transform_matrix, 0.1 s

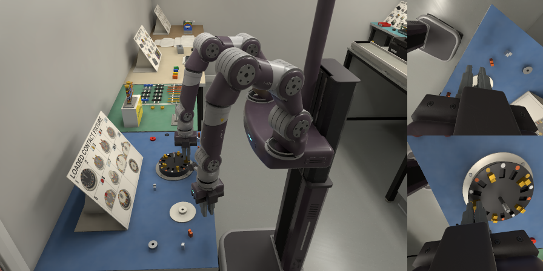R 396 -66 70, -1 -1 -100, 100 -2 -1, 7. L 327 299 122, 0 0 -100, 94 34 0, 14. Base. Camera 374 963 877, -4 -83 -56, -100 5 0
right matrix: 0.018 1.000 -0.006 0.396 1.000 -0.019 -0.008 -0.066 -0.008 -0.006 -1.000 0.070; gripper: 0.007
left matrix: -0.339 0.941 0.004 0.327 0.941 0.339 0.002 0.299 0.000 0.004 -1.000 0.122; gripper: 0.014
base: 0.000 0.000 0.000

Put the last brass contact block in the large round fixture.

right matrix: 0.019 1.000 -0.006 0.397 1.000 -0.019 -0.007 -0.067 -0.007 -0.006 -1.000 0.065; gripper: 0.000
left matrix: -0.339 0.941 0.003 0.327 0.941 0.339 0.001 0.299 0.000 0.004 -1.000 0.122
